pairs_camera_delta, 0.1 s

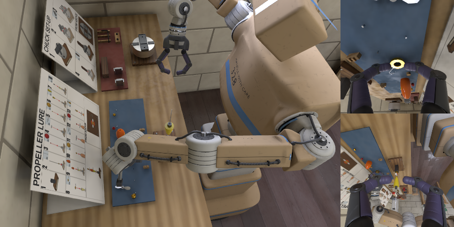R 11 -145 963, -9 89 46, 100 8 4, 22, tips 0 -19 130, 0 19 131. L -172 177 978, -8 19 98, -100 -3 -7, 26, tips 0 22 129, 0 -20 130. Base. Camera 944, 8 -54 -84

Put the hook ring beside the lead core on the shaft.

R: position x=+0 y=+0 z=+0 grip=-1 thumb thumb_x=+0 thumb_y=+0 thumb_z=+0 index index_x=+0 index_y=+1 index_z=+0 | L: position x=+6 y=-16 z=-22 rotation rx=+0.1 ry=-0.7 rz=-1.3 grip=-15 thumb thumb_x=+0 thumb_y=-4 thumb_z=-1 index index_x=+0 index_y=+5 index_z=-2 | base forward=+0 left=+0 turn_left=+0.0
